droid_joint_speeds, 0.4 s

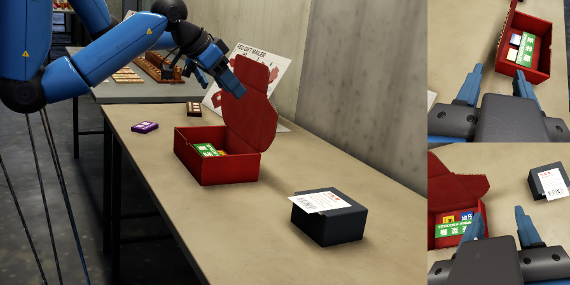R joints 0 -11 138 0 -81 0, 488 -214 278, 71 0 -70, 0 -100 0, 50. L joints 21 28 65 57 -101 -94, 605 221 192, 14 -83 -55, -98 -18 0, 50. Torso joints 777. Base. Camera 65 -1172 503, 35 88 -32, 93 -35 8

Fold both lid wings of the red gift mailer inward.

[-0.03, 0.07, -0.09, -0.03, -0.01, 0.02, 0.46, -0.01, 0.09, -0.21, -0.02, 0.05, -0.07, 0.47, 0.000, -0.001, 0.000, 0.000]
